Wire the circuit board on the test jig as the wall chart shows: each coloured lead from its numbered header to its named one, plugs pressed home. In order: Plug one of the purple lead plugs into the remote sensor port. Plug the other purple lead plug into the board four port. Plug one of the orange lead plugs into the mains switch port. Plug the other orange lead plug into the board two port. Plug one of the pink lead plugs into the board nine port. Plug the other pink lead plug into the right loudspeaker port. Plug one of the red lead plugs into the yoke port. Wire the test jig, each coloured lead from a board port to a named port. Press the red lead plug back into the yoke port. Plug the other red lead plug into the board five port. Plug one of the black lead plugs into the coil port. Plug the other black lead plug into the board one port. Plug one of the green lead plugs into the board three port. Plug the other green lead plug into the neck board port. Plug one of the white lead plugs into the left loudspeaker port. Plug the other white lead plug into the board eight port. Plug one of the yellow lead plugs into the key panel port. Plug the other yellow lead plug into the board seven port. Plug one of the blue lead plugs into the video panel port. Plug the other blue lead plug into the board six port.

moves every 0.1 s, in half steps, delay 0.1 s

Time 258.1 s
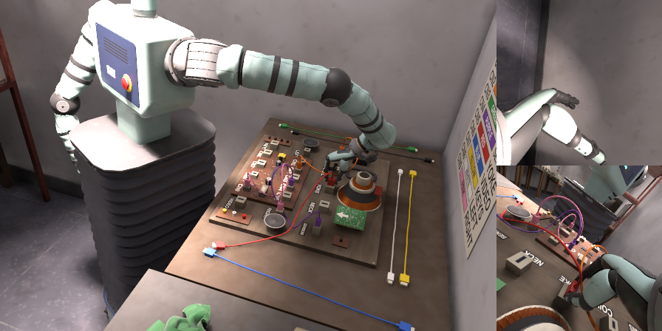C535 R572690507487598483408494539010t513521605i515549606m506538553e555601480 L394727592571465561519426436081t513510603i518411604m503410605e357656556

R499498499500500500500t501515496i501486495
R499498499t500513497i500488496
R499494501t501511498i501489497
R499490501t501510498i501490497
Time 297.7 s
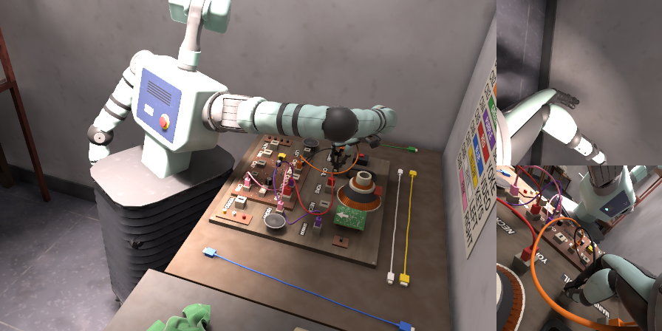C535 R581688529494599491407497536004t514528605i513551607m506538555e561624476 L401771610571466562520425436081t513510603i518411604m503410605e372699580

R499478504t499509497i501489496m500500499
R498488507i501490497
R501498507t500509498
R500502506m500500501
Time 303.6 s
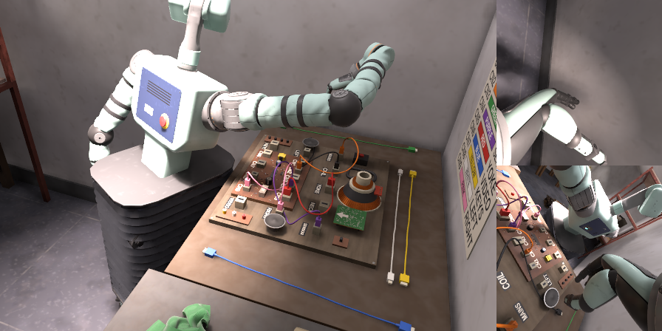C535 R575648559499598520400497510015t512520604i513558605m506536562e566618489 L401771610571466562520425436081t513510603i518411604m503410605e372699580

R475528600533474496500
R478556589528476498500
R482584570523482497500
R487604552518486499500
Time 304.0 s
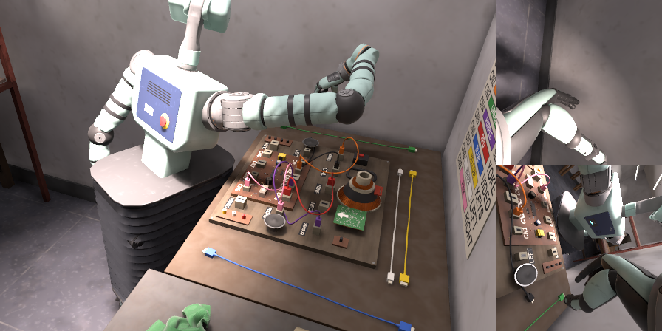C535 R570660580496592538400499491015t512520604i513558605m506536562e572625500 L401771610571466562520425436081t513510603i518411604m503410605e372699580

R490614535514490500500
R493612524511492500500e508548514
R497594514508496500500e506538511
R497572506506498500500
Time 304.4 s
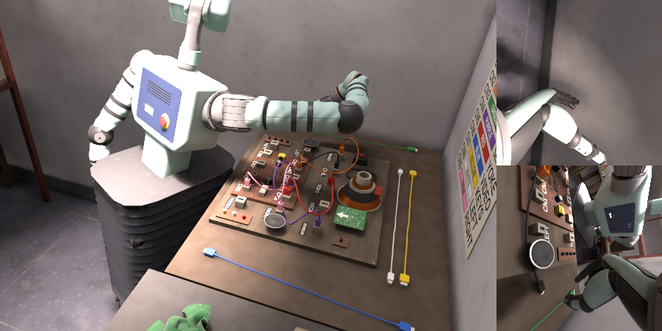C535 R569683586493589546401500485015t512520604i513558605m506536562e574635504 L401771610571466562520425436081t513510603i518411604m503410605e372699580

R496544501
R497520500
hold
hold
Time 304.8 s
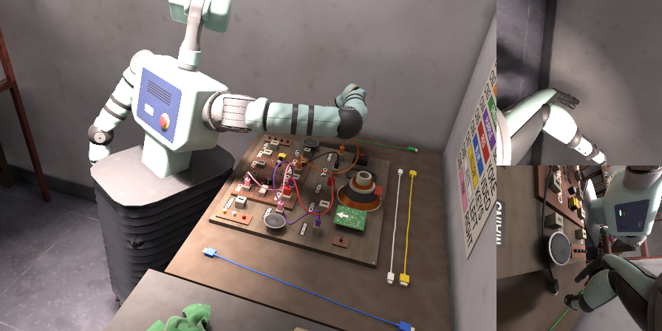C535 R569690586493588547401500484015t512520604i513558605m506536562e574638505 L401771610571466562520425436081t513510603i518411604m503410605e372699580

hold
hold
hold
R499498499
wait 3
R493522501500512500500
R489546503499522499500
R490548501499516499500
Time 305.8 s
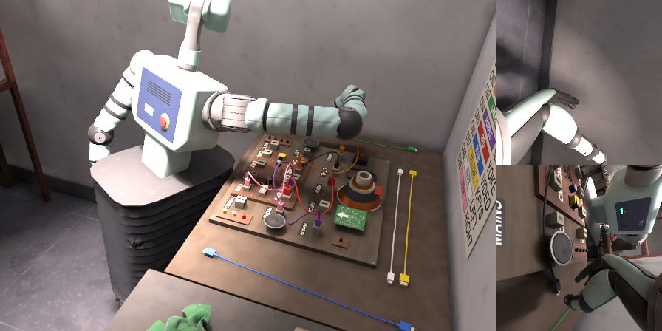C535 R568694586495588547400500490015t512520604i513558605m506536562e574640503 L401771610571466562520425436081t513510603i518411604m503410605e372699580

R494540500500506500500
R499526499
R499512499
R497502500
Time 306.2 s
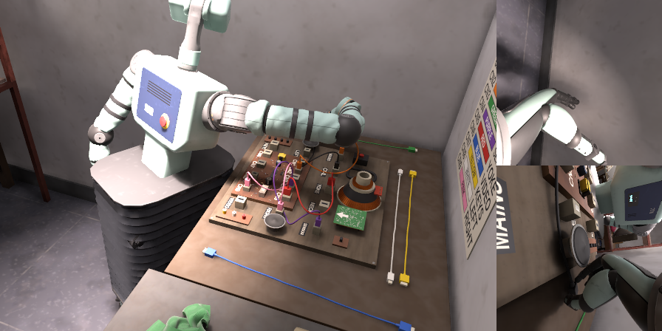C535 R568702586498588547400500495015t512520604i513558605m506536562e574643503 L401771610571466562520425436081t513510603i518411604m503410605e372699580

Rt500501500
hold
Ri500501500
Rt501502500i500498500
Rt501504500i500496500
hold
Rt500504500i500495500
